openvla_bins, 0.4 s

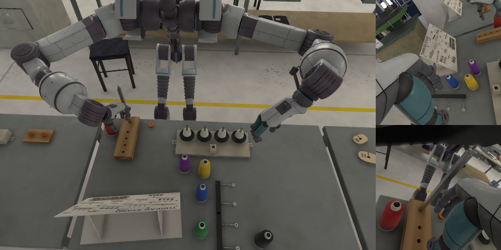R -324 -11 1139, 1 57 82, 42 -75 51, 56, tips 21 20 153, 34 96 154, 9 97 155. L 283 25 871, 0 58 81, 89 -37 27, 46, tips 21 -25 153, 34 -91 155, 9 -92 154. Base. Camera 1850, 0 -58 -81

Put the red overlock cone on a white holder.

85 99 148 129 109 102 121 128 128 128 128 128 128 128 128 128 128 128 128 128 128 128 99 128 128 128 128 128 128 128 128 128 128 128 128
